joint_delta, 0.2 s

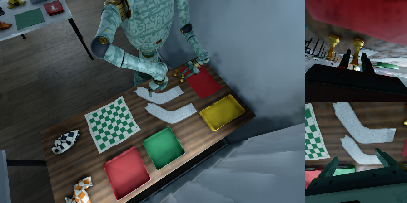R joints 105 46 -124 102 -108 74 -148, 458 -265 218, 0 0 -100, 0 100 0, 110. L joints 22 8 -19 72 91 -99 -58, 422 49 54, -11 -74 -66, 99 -14 0, 33. Torso joints 406. Base. Camera 785 -566 1005, -33 26 -91, 62 78 0

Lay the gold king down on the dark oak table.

L500500500501501499502492 B500500500
